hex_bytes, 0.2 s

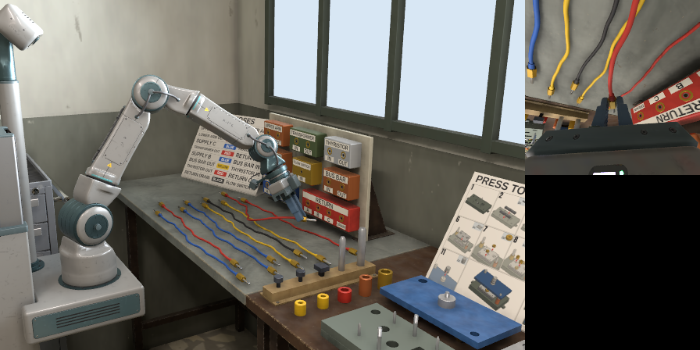R 112 528 1548, 49 85 -20, 37 1 93, 15. Base. Camera 611, 0 25 97, 100 0 0

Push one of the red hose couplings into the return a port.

88F8857696FF803691FFF800800800
